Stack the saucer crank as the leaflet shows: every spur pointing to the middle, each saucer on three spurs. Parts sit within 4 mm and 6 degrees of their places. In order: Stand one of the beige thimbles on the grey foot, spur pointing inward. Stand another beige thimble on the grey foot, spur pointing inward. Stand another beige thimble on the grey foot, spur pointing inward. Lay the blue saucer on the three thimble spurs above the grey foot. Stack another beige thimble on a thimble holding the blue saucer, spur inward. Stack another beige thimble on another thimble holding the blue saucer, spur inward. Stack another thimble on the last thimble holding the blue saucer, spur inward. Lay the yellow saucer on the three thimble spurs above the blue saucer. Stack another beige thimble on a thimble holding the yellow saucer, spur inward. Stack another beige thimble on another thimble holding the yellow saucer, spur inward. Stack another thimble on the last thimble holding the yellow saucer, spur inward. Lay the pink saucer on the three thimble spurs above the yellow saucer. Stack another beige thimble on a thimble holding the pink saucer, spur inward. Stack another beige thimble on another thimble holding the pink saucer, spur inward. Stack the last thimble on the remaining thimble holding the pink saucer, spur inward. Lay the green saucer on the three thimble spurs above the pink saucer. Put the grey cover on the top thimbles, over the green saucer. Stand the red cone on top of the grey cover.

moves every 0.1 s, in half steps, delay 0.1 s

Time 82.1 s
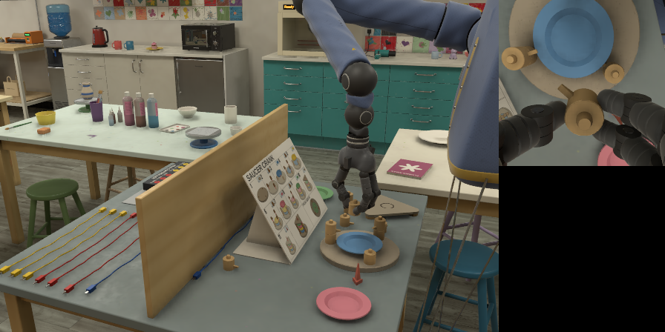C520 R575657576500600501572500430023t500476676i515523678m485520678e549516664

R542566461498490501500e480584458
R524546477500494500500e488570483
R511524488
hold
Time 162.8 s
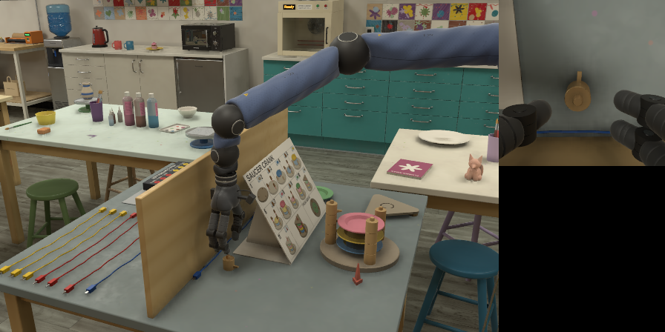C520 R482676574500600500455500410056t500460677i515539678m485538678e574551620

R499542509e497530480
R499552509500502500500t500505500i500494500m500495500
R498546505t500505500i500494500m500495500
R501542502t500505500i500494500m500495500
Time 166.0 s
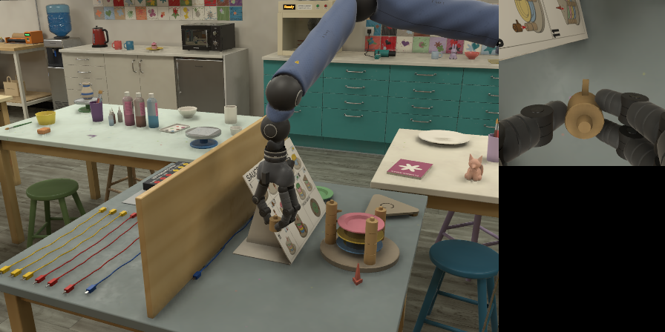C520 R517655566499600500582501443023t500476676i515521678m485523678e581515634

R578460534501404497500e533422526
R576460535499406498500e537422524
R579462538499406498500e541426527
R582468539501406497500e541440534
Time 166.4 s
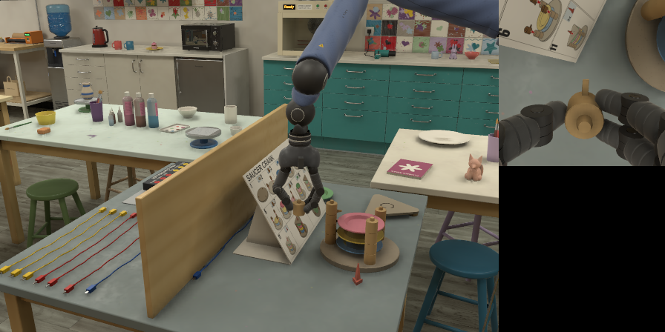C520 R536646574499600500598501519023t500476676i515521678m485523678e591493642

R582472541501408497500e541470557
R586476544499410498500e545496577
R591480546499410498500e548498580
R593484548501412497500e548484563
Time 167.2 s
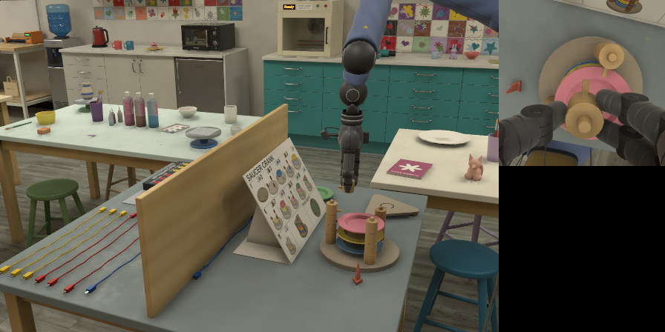C520 R575641596499600500508500600023t500476676i515521678m485523678e613486671

R597508552499424498500
R597516551499426498500
R586526546502434499500e552550579
R573534538502444499500e548596591
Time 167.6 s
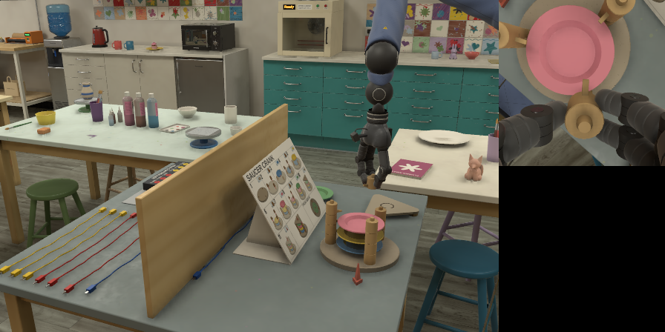C520 R595644607499600500456500590023t500476676i515521678m485523678e625490685

R546538525499462498500e539606579
R525536514501480497500e519590550
R509522501502492499500e507552523
Rt500510497i500491498m500493498
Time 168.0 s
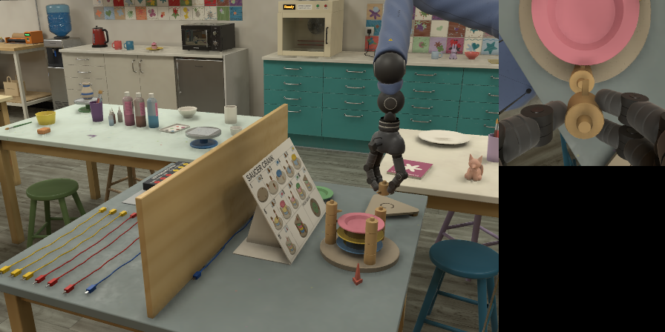C520 R602652611500600500440500580023t500476676i515521678m485523678e629505696

Rt500508497i500493498m500494498
hold
R501500497
R495514493e497538510
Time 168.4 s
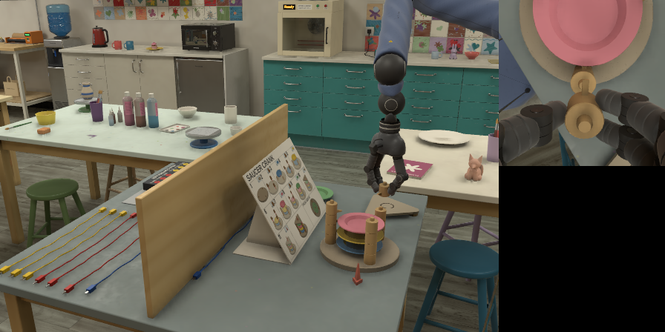C520 R602652611500600500439500580024t500476676i515521679m485523678e629507696

R488530485500502500500e490566513
R489536487e488562507
R494532490
R498522494t500509497i500492497
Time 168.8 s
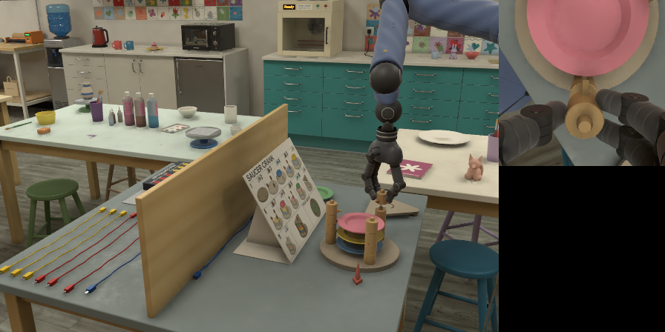C520 R600659609500600500440500580024t500476676i515521679m485523678e626518697

R500518496
R501514497
R501512497
hold
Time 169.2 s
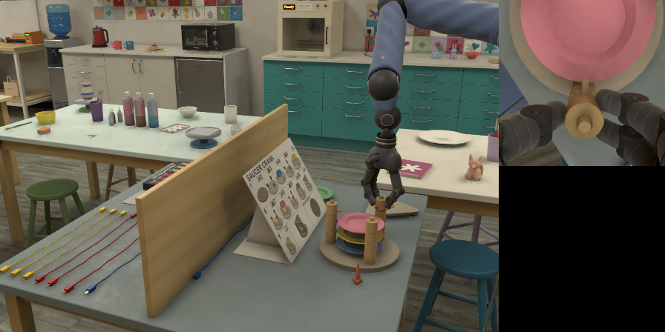C520 R600663609500600500440500580024t500476676i515521678m485523678e625521697

hold
Rt500510497
Rt500508498i500493498
Rt500507498i500494499m500495499
Rt500502500i500498500m500498500
R501496497t500499500i500501500m500501500
Rt500498500i500502500m500502500
R501496497t500497500i500503500m500503500
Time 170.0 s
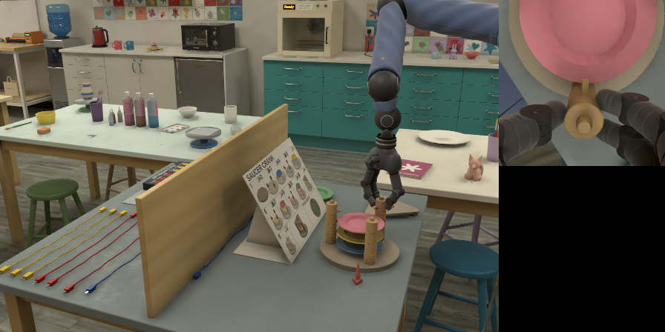C520 R600663609500600500440500580027t500474677i515522679m485524678e625521697

R501494497t500496500i500504500m500504500
R501492497t500489500i500514500m500512500
R501478497t500482499i500520499m500519500
R502464499t500476499i500525499m500525500
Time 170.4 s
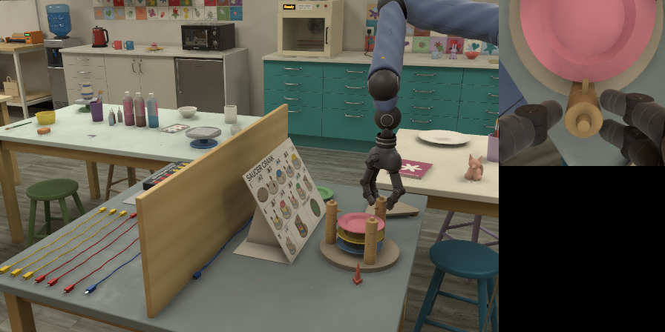C520 R600662609500600500440500580044t500466677i515532679m485532678e625520697

R503454507500504500500t500474500i500526500m500527500
R506454521500510500500t500475500i500527500m500527500
R511462551500520500500t500474500i500527500m500525500e572472541
R517472582500530500500t500474499i500527499m500521500
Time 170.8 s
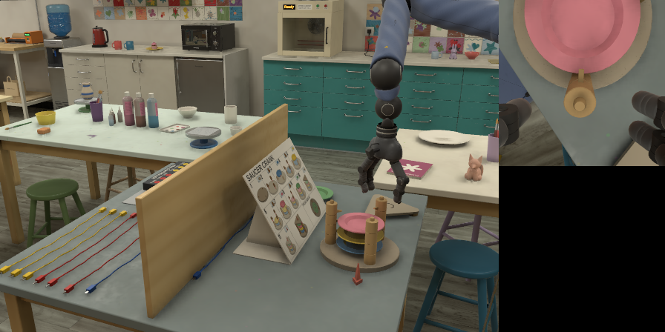C520 R600653613500600500444500583109t500434677i515565679m485565679e634513702

R523482605500538500500t500480500i500521499m500517500
R524488617502542499500t500491501m500511500e632506569
R522494622502546499500t500497501i500505500m500508499e633510560
R518496619502548499500t500496499e629514551
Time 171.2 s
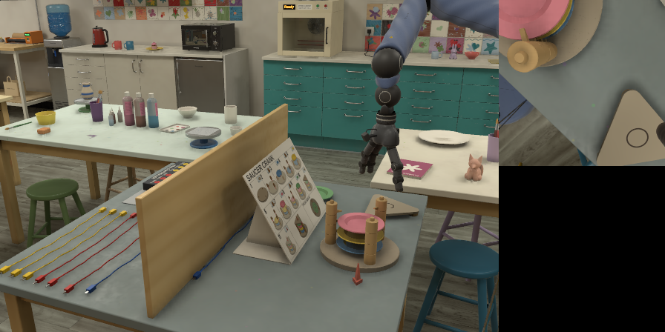C520 R605650636500600499470501595152t500411677i515590678m485587679e662513716

R513498622502548499500t500497499e624518542
R504498623502548499500m500501500e612526534
R493498621502550499500e597546529
R483498622502552499500e579542521
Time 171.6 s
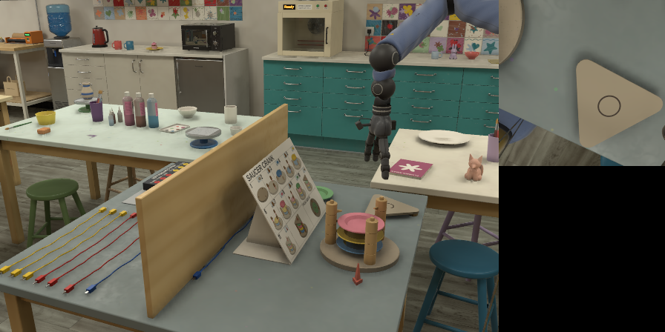C520 R607650660500600499501501600152t500407676i515591678m485590678e681517722

R471498620502554499500
R457498615504554500500
R443508603504554500500
R431518593503552501500
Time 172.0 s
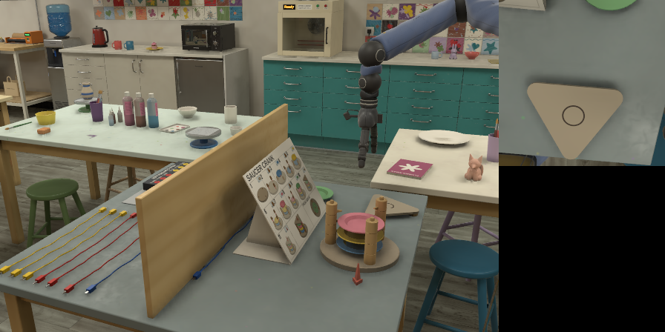C520 R600651689500600499545501589152t500407676i515591678m485591678e692524725

R417534575503550501500e437514492
R408546555503544501500e411516485
R399560533503538501500
R397568516503534501500
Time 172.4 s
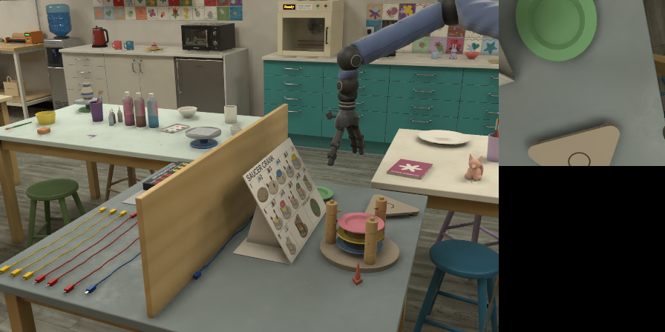C520 R585658704500600499571501571152t500407676i515591678m485591678e681526724

R404574507503528501500
R419574501503522501500
R445562498503514503500
R468546495503508503500
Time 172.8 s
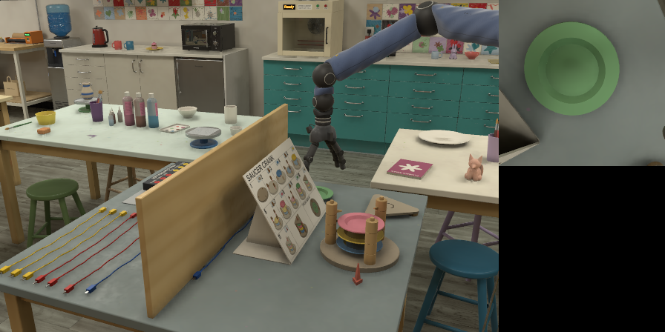C520 R564675708502600499585499552152t500407676i515591678m485590678e657537718

R487524494
hold
hold
hold
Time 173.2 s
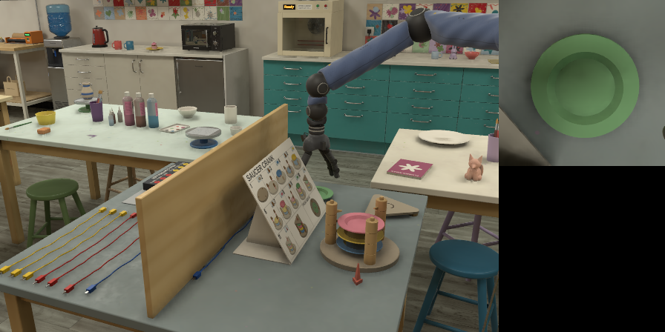C520 R562680708501600500586499550152t500407676i515591678m485590678e655539717

hold
hold
R503524503t500506500i500495500m500495500e490514497
R503550507e483530496
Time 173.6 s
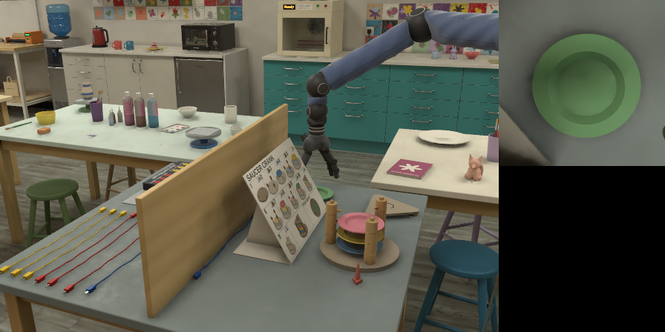C520 R562682708500600500586500551152t500409677i515589678m485589678e655539717

R503558507t500505500i500496500m500495500e483538494
R501548504t500504500i500496500m500496500e484532493
R502534499i500496500m500496500
R501520497t500503500i500496500m500496500
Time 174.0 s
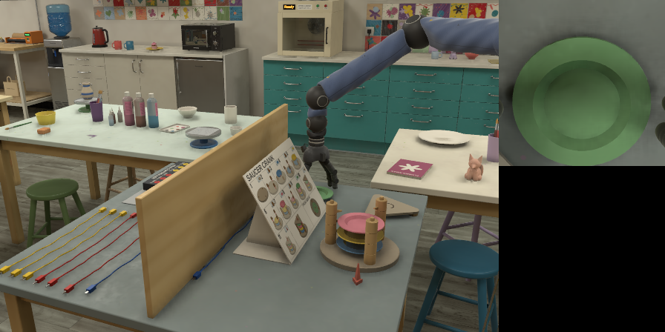C520 R562693710501600500586499551143t500416677i515582679m485582678e652545715

R501510497t500503500i500496500m500496500
R501506497t500503500i500496500m500496500
Rt500503500i500497500m500496500
Rt500503500i500497500m500501500
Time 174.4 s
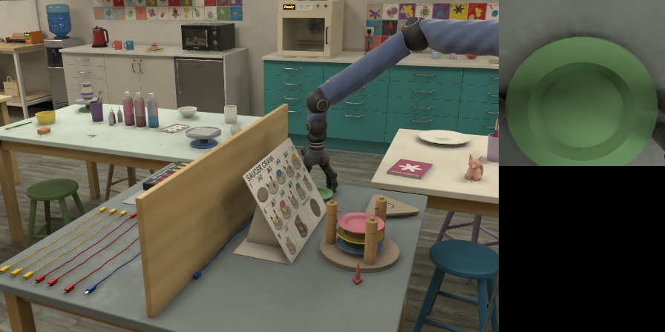C520 R562695710500600500586499551136t500420677i515578678m485579678e651547715

Rt500498500i500496500
hold
Rt500503500i500499500m500497500
R501498497t500509501i500496501m500494501
Rt500512502i500493502m500491502
Ri500491502
Rt500510502i500490502m500491502
Rt500510502
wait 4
R503478497
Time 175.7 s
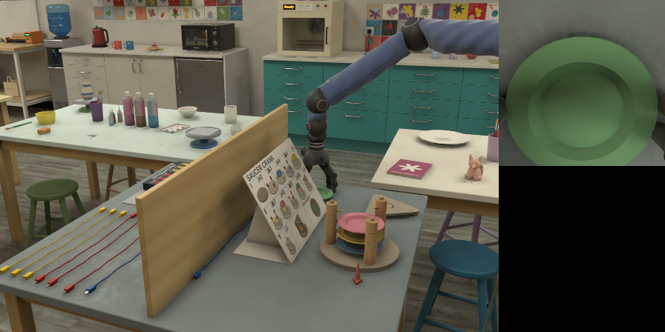C520 R562695710501600500586499551133t500421677i515577678m485577679e651547715

R508454493499502503500
R522428479499504503500
R541412463500506500500
R559406447501508497500
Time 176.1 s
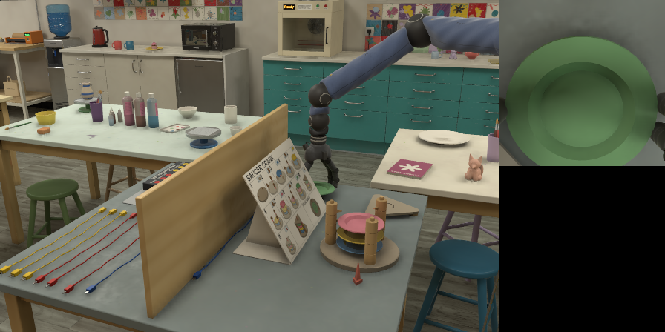C520 R565685707499600500587501549133t500421677i515576678m485577679e660540719

R568408437499508498500e561458519
R572414431499508498500e563464519
R573420429499510498500e560470516
R574424424499512498500e556474513
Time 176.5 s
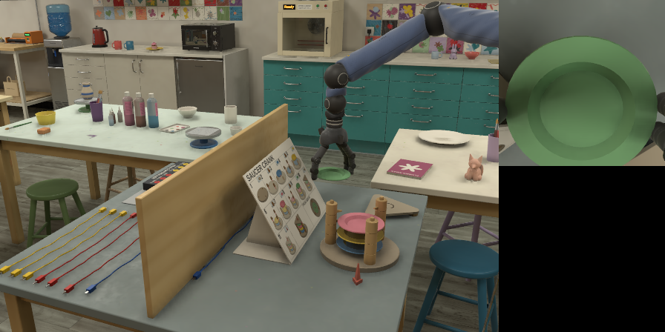C520 R579667694499600501590501543133t500421677i515576678m485577679e674531723

R573430418499512498500e549478509
R570434409499512498500e534478504
R564442398499512496500e515478501
R554458389499514496500e490486495
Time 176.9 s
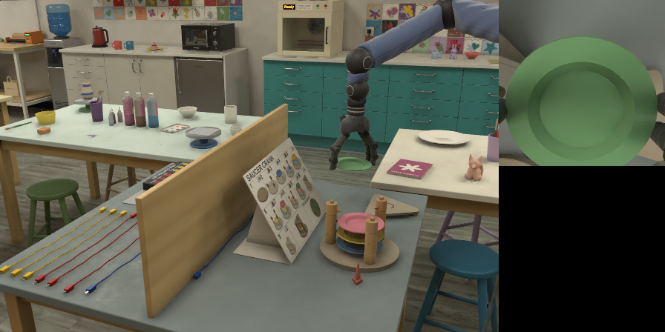C520 R593654679498600501593501536133t500421677i515576678m485577679e682527724

R542472381499516496500e470492494
R526484374499516498500e438492483
R512494371499514498500e416492477
R496498368497514499500e396494465
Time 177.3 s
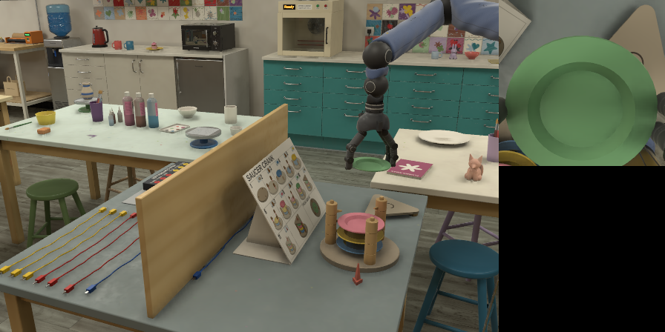C520 R602648651499600501597501524133t500421677i515576678m485577679e669523720

R482498370497516499500e385496457
R468498373497514499500e375498443
R457498377499514498500e372500436
R450498382497514499500e380504428
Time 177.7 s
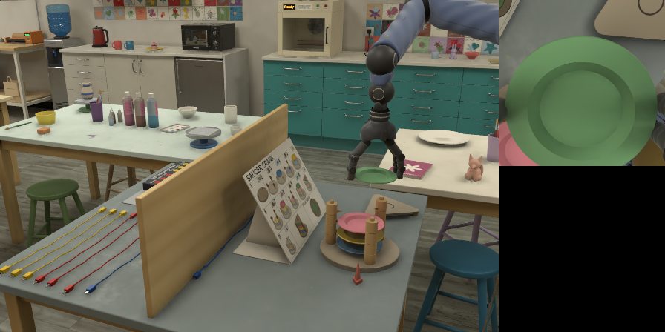C520 R596648624500600501599500513133t500421677i515576678m485577679e641522708

R445500386498512501500e392506430
R448508398498510501500e406514434
R457516411498508501500e421520440
R471524441498506501500
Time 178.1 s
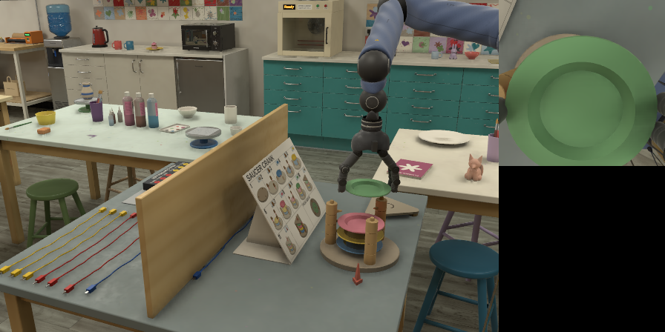C520 R585650601500600500600500504133t500421677i515576678m485576679e618523691

R483524468
R495516487
R500502494501500502500
hold
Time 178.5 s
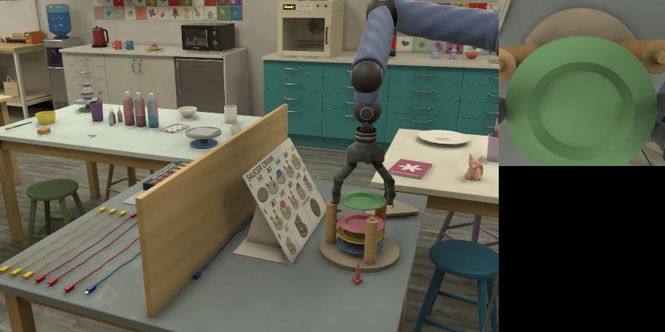C520 R582654595500600500600500502133t500421677i515576678m485576679e614527688

hold
R499510498
R500522500500502500500
R502530499
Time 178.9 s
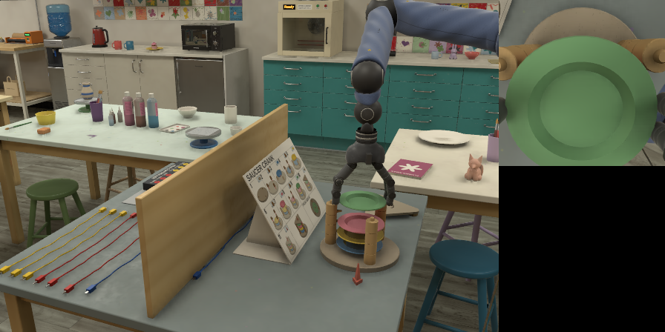C520 R581656595500600500600500502133t500421677i515576678m485576679e613529688

R501528497
R501524497
R501520497
R501516497
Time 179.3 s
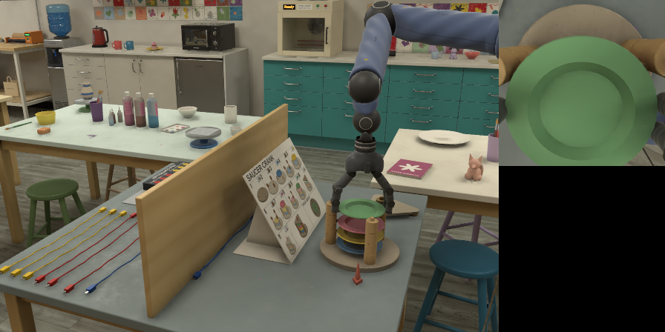C520 R581662595500600500600500501133t500421677i515576678m485576679e612533688

R501512497
hold
R501500497
Re504498505
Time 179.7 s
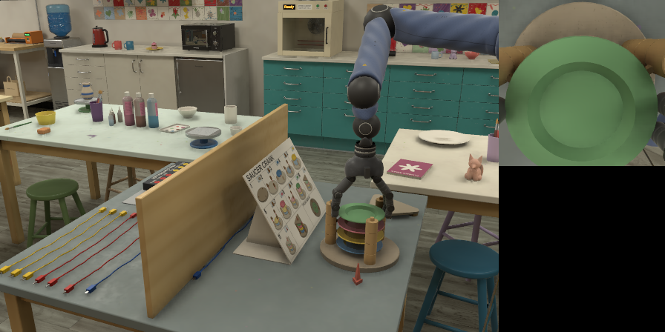C520 R581665595500600500600500501133t500421677i515576678m485576679e612535687

hold
hold
Rt500511502i500492501m500493501
Rt500503501i500500501m500501500
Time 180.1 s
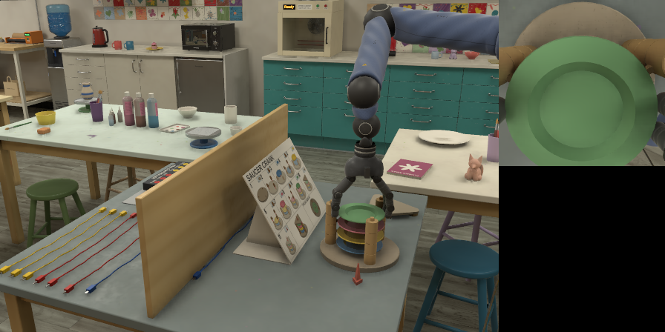C520 R581665595500600500600500501133t500421677i515576678m485576679e612534687

Rt500488496i500517495m500515495
Rt500471487i500529489m500525491
Rt500463482i500531486m500532487
Rt500475486i500524487m500528486
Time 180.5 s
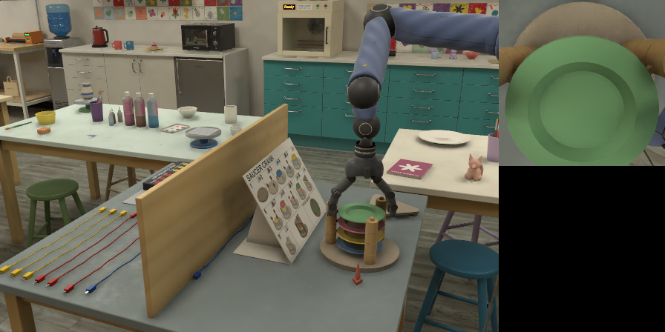C520 R581665595500600500600500501152t500394666i515603669m485601671e612534687

Ri500516490m500518489
Rt500496497i500509495m500508494
Rt500498498
R501494497t500506505i500494503m500496502
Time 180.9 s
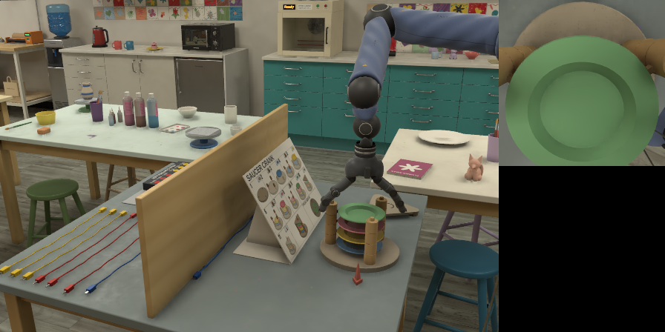C520 R581665595500600500600500501152t500382658i515619660m485618660e612534687

R501478497i500494503m500494503
R502460499i500495502m500494503
R507446506500502500500t500503503i500495503m500495504
R513444516500504500500t500501501i500499501m500499501
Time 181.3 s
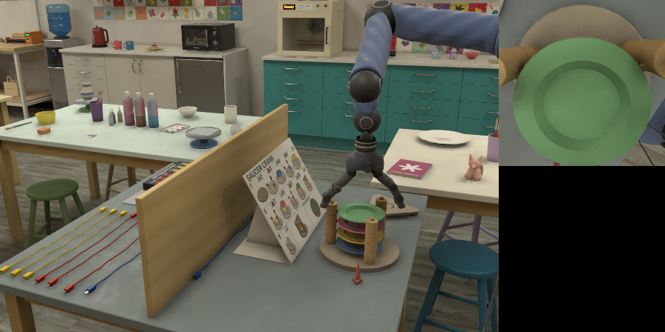C520 R582658596500600500600500501152t500389664i515611664m485611664e614530689

R524460534500508500500t500505503i500496502m500496502e547472538
R535480553500510500500t500501500i500498501m500498501e563486551
R550492575500514500500e586498567
R561498592499516498500t500498499e608504579
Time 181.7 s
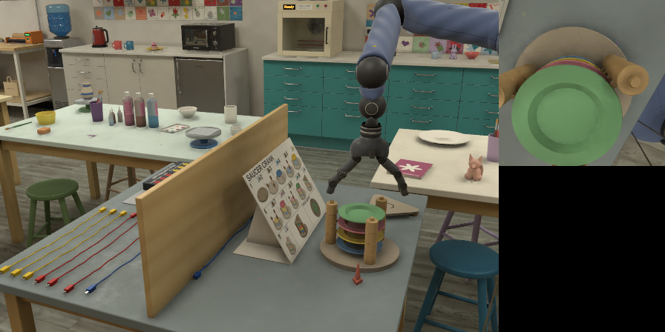C520 R589652608499600500600501493152t500391665i515608666m485609666e627525699

R567500601499518498500e623508581
R568500603502516499500e631510578
R567510601502516499500e630518565
R564520600502516499500e635522561
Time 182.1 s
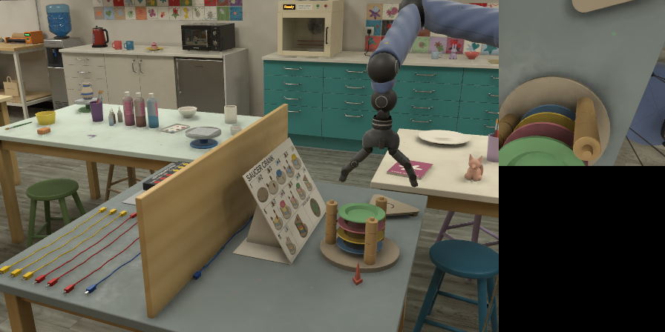C520 R603654630500600499598500481152t500390664i515608666m485609666e654527715

R563532598502516499500e637530554
R563540596502514499500e632538543
R560550595502514499500e632540537
R556554590502514499500e625538529
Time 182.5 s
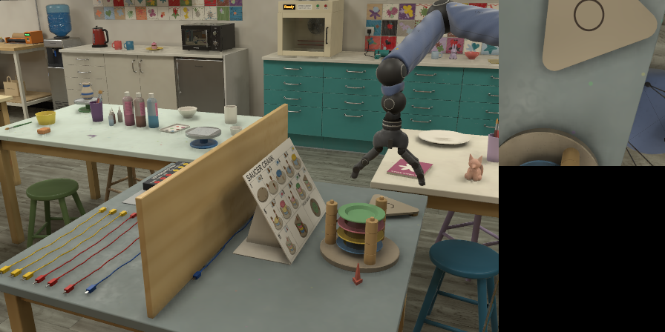C520 R617663652500600499595500470152t500390664i515608666m485609666e683534725

R553560580502514499500e613540521
R546562568502512499500e590540512
R530552544e556530506
R517538521503504501500e527516503
